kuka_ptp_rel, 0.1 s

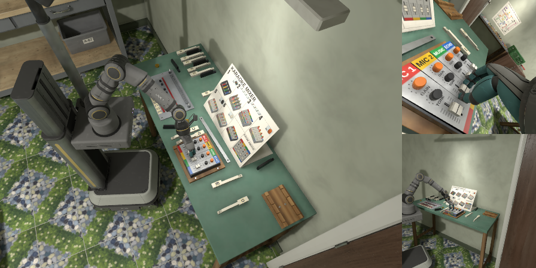R joints -19 29 -36 108 -29 32 83, 488 -179 59, 0 0 -100, 32 -95 0, 21, tips 13 23 105, 20 56 106, 5 56 105. Torso joints 502. Base. Camera 497 -791 1247, 3 51 -86, 100 -5 1

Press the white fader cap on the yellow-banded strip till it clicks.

GRIP(11.4)
SET_thumb({thumb_x 0.1, thumb_y 1.5, thumb_z 0.0})
SET_index({index_x 0.0, index_y -2.3, index_z 0.1})
SET_middle({middle_x 0.0, middle_y -2.1, middle_z 0.1})
